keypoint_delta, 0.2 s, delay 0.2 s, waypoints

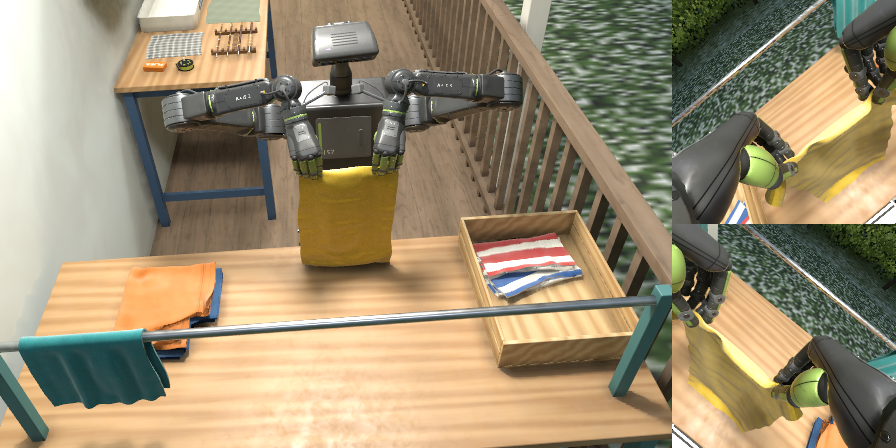R -76 932 1261, 13 99 8, 25 4 -97, 2, tips 15 35 127, 20 51 126, 3 53 127, -13 47 121, -27 49 109. L 79 931 1268, -14 99 7, 14 -5 99, 3, tips 18 -35 125, 21 -53 126, 4 -52 126, -13 -47 122, -28 -49 109. Base. Camera 2119, -2 66 75, 100 3 0

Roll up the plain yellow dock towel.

R499540467503501482501499490t503526491i500487495m501492496r500500500 L500540458499500500501500508t500480493i499512495m501506497r500500500l500500500 B500500500
